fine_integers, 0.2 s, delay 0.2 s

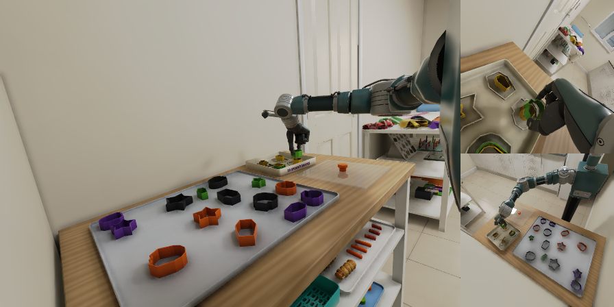R 535 -559 926, 1 0 -100, -1 -100 0, 27, tips 15 17 124, 15 74 125, 6 45 62, -10 42 56, -22 42 51. Base. Camera 128 314 1147, 65 -73 -21, -75 -65 -12
53529,-55905,92621,-31379,171,-137,2695,1497,1742,12417,1475,7398,12517,642,4476,6248,-1037,4209,5594,-2178,4156,5125,0,0,0

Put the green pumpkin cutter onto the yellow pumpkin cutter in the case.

53520,-55904,92035,-31383,166,-133,1201,1515,2957,12243,1609,6176,12312,642,4478,6240,-1059,4237,5559,-2117,4104,5160,-2,8,0
